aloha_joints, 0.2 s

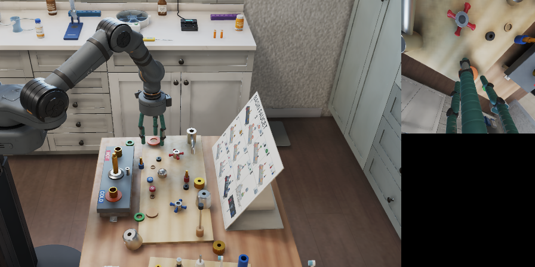R joints 30 -73 59 91 -9 35 44, 495 200 35, 0 0 -100, -17 -99 0, 68. Torso joints 869. Base. Camera 532 -1168 1093, 9 79 -60, 100 -8 4
[0.527, -1.279, 1.024, 1.597, -0.156, 0.607, 0.770, 0.53, 0.869, 0.000, 0.000, 0.000]

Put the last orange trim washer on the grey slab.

[0.524, -1.276, 1.028, 1.594, -0.156, 0.606, 0.766, 0.37, 0.869, 0.000, 0.000, 0.000]
